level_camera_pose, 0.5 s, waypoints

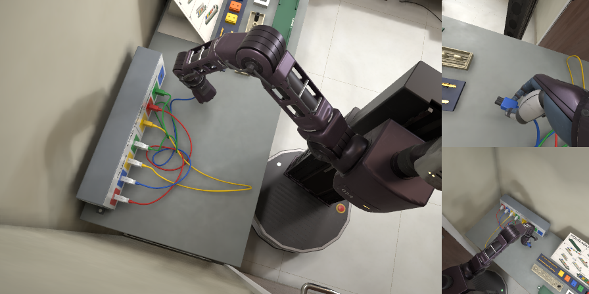R 9 1020 486, -17 89 42, 71 40 -57, 8, tips 13 25 105, 13 53 105, 5 38 53, -9 35 47, -18 35 43. Base. Camera 1915, 6 96 27, 100 -6 0
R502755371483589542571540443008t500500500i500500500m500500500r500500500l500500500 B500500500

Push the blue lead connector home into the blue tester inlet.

R495754374433571521565570469000t503531485i507469484
